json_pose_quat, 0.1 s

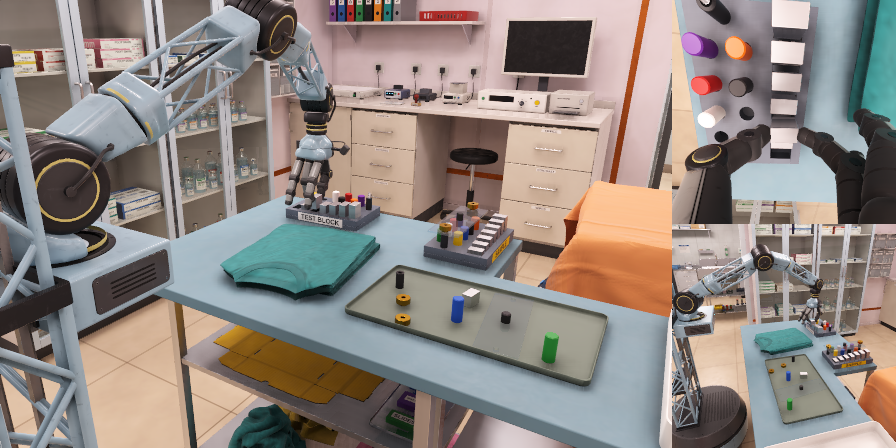R 895 57 85, -4 0 -100, -100 -3 4, 30, tips 0 -28 175, 30 94 176, 0 26 178, -30 100 175. Base. Camera -392 -756 537, 81 47 -34, 50 -86 0
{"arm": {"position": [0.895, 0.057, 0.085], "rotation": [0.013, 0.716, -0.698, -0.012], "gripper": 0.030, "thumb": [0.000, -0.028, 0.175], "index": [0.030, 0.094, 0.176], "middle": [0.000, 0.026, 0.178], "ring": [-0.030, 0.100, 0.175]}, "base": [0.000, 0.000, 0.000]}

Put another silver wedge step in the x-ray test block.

{"arm": {"position": [0.896, 0.058, 0.075], "rotation": [0.017, 0.715, -0.699, -0.010], "gripper": 0.015, "thumb": [0.000, -0.014, 0.171], "middle": [0.000, 0.005, 0.170], "ring": [-0.030, 0.099, 0.175]}}
